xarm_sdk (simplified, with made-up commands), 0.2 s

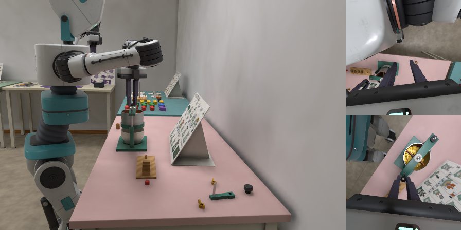R 327 -126 239, 0 0 -100, 99 16 -1, 21. L 207 161 387, 0 1 -100, 10 99 1, 46. Base. Camera -62 -1310 474, 45 87 -23, 89 -45 4
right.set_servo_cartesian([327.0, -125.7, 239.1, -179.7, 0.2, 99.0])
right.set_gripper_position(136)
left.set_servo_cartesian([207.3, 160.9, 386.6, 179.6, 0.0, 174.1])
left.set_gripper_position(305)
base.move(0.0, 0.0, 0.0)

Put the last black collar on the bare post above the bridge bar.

right.set_servo_cartesian([329.0, -117.8, 233.3, -179.9, -0.2, 99.0])
right.set_gripper_position(65)
left.set_servo_cartesian([207.2, 160.3, 386.6, 179.7, 0.0, 174.0])
